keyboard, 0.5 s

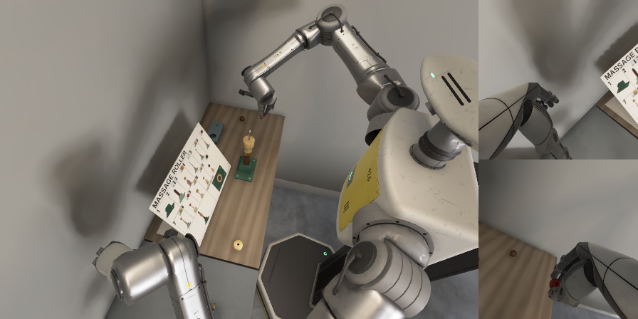R 143 751 841, 0 100 1, 46 -1 89, 16, tips 15 32 135, 26 64 135, 6 64 135, -12 47 60. L -243 642 145, 0 100 0, 92 0 -40, 104, tips 9 10 133, 25 -112 135, 7 -113 135, -11 -113 131. Base. Camera 982, 3 80 60, 100 -4 0

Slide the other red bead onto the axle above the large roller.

R> a28 r75 s78 q27 x15
